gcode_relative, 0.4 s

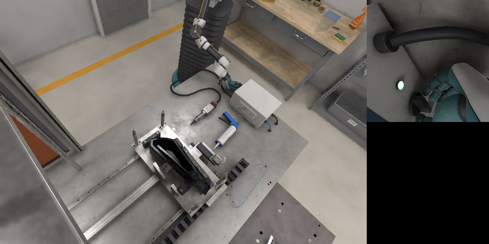R 502 -489 60, 97 25 3, 2 5 -100, 29, tips 14 25 124, 20 71 125, 4 69 125, -12 68 122, -28 68 109. Base. Camera 456 -1635 1182, -14 49 -86, 88 46 11

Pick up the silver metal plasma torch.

G91 G1 X-19.8 Y-4.9 Z6.0 A0.0 B0.0 C0.0 S36.5
M100 (thumb) 0.7 -5.6 1.0
M100 (index) -0.1 6.1 -0.6
M100 (middle) 0.0 6.1 0.0
M100 (ring) 0.0 6.8 0.1
M100 (little) 0.0 6.8 0.0
